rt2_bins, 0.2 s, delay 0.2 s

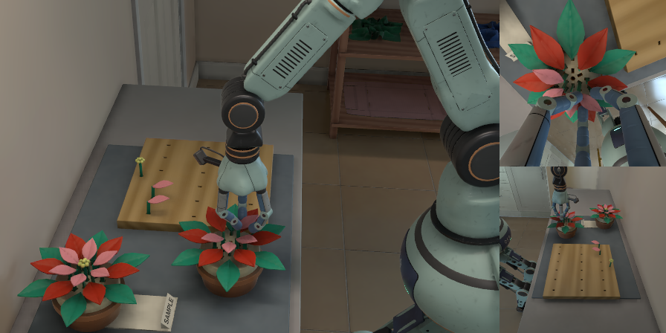R 385 52 146, -1 2 -100, -83 -56 0, 20, tips 0 -9 146, 19 11 147, -19 11 147. Base. Camera 318 1021 976, 5 -81 -59, -100 -7 2

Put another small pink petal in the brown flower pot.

0 128 128 128 127 129 128 224 128 128 128 126 127 127 128 128 128 128 128 128
